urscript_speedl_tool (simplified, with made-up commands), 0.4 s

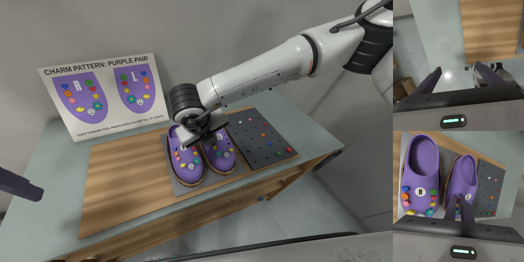R 54 405 304, 28 90 34, 86 -39 32, 13. L -390 312 78, 0 100 0, 94 0 34, 110. Base. Head -7 49. Camera 1334, 0 76 66, 100 0 0

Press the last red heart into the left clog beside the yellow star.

right: speedl(in_tool([0.000, 0.001, -0.038, 0.00, 0.00, 0.00]), a=5)
right: rq_move(248)
left: speedl(in_tool([0.000, 0.000, 0.000, 0.00, 0.00, 0.00]), a=5)
left: rq_move(36)
set_base([0.000, 0.000, 0.000])
set_head([0.00, 0.00])
